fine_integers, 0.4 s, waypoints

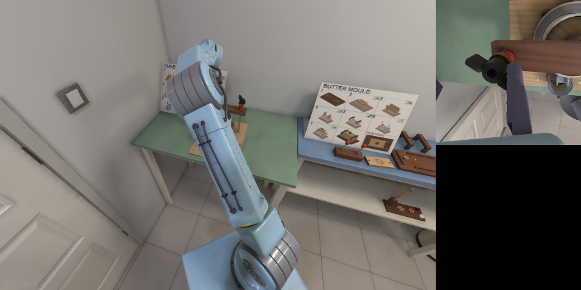R 705 -81 287, 41 -4 -91, -51 -84 -19, 72. Base. Head -23 46. Camera 14 153 677, 64 -27 -72, -39 -92 0
70540,-8140,28749,-28691,8604,-6324,7160,0,0,0,-4016,8013

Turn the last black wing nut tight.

69872,-4597,28749,-28788,8627,-6304,7161,2,-17,3,-4023,8012
